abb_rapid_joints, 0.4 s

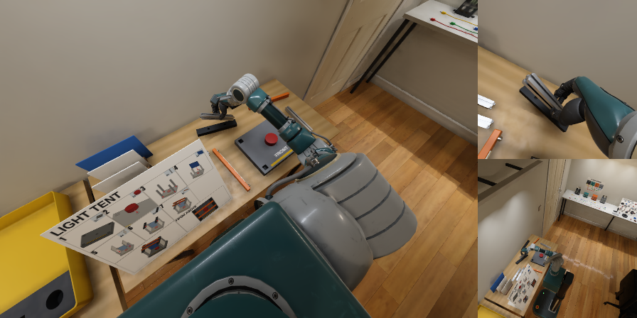R joints 14 39 -8 105 42 -71 21, 548 -252 115, 0 21 -98, 100 -1 0, 15, tips 15 36 124, 24 66 125, 6 67 124, -10 43 56, -22 42 51. Torso joints 741. Base. Head -35 63. Camera 104 -41 661, 36 -26 -90, -58 -81 0
MoveAbsJ [14.0,39.0,-8.1,104.8,41.9,-71.1,20.8], vmax, fine, tool0;
g_MoveTo 15.2;
Set_thumb [15.1,36.4,123.7];
Set_index [23.6,65.9,125.4];
Set_middle [5.7,67.3,124.3];
Set_ring [-9.9,43.0,55.5];
Set_little [-21.7,41.7,50.5];
Set_torso [740.8];
Set_base [0.0,0.0,0.0];
Set_head [-35.4,63.4];

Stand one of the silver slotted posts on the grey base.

MoveAbsJ [3.1,41.4,6.1,106.2,63.4,-67.9,16.9], vmax, fine, tool0;
g_MoveTo 0.5;
Set_thumb [17.0,49.8,119.2];
Set_index [22.9,57.8,123.2];
Set_middle [5.5,61.6,122.4];
Set_ring [-10.1,43.3,55.3];
Set_little [-21.2,41.3,51.3];
Set_base [0.0,-0.1,0.0];
